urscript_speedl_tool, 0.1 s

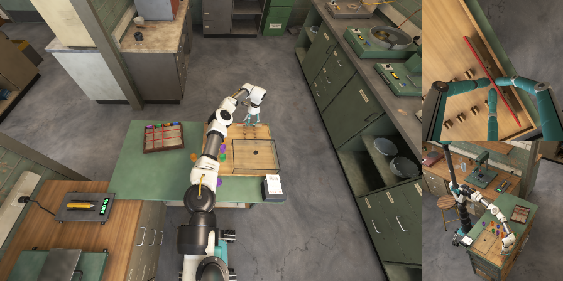R 281 1006 762, 0 100 0, 88 0 47, 11, tips 0 -11 200, 11 6 200, -11 6 199. Base. Head -88 58. Camera 1050, 0 85 52, 100 0 0

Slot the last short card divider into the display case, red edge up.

speedl(in_tool([-0.003, 0.002, 0.010, 0.00, 0.00, 0.00]), a=5)
rq_move(253)
set_thumb([0.000, 0.021, 0.000])
set_index([-0.012, 0.000, 0.000])
set_middle([0.015, -0.018, 0.000])
set_base([0.000, 0.000, 0.00])
set_head([0.00, 0.00])
